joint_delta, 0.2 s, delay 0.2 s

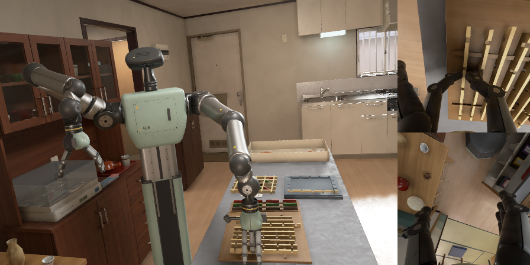R joints -22 134 30 120 -68 34 57, 445 -328 356, 0 0 -100, 0 100 0, 126, tips 0 -75 145, 23 74 147, 0 74 147, -23 74 147. L joints 82 13 -116 37 -65 17 95, 684 233 33, 2 -1 -100, -91 42 -2, 3, tips 0 12 145, 23 -103 129, 0 -9 147, -23 -102 129. Torso joints 829. Base. Camera 1659 -128 687, -96 20 -20, 23 97 -11

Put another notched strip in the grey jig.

R500500500501500500500500 L517513496533498499516497t500480489i500508506m500530481r500508506 B500500500
